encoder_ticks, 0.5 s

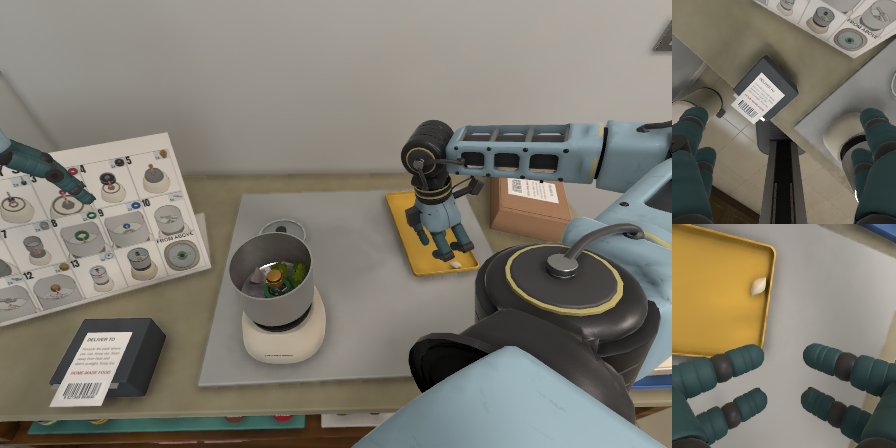R joints 72 110 -88 123 -96 91 41, 237 -489 118, -28 -11 -95, -86 47 20, 24, tips 19 -20 109, 19 20 109, -19 20 109, -19 -20 109. L joints 110 -13 -104 21 -66 102 -56, 577 0 332, 0 0 -100, 0 -100 0, 112, tips 19 66 131, 19 -66 131, -19 -66 131, -19 66 131. Torso joints 768. Base. Head -46 46. Camera 109 -61 608, 48 -50 -72, -72 -69 0
2864,3299,1043,3448,958,3082,2516,24,19,-20,109,19,20,109,-19,20,109,-19,-20,109,3303,1898,865,2286,1301,3208,1414,112,19,66,131,19,-66,131,-19,-66,131,-19,66,131,768,0,0,2048,1520,2574

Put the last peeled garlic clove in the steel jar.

2829,3291,945,3311,885,3028,2842,24,19,-20,109,19,20,109,-19,20,109,-19,-20,109,3302,1904,866,2299,1301,3204,1419,112,19,66,131,19,-66,131,-19,-66,131,-19,66,131,769,0,0,2048,1520,2574
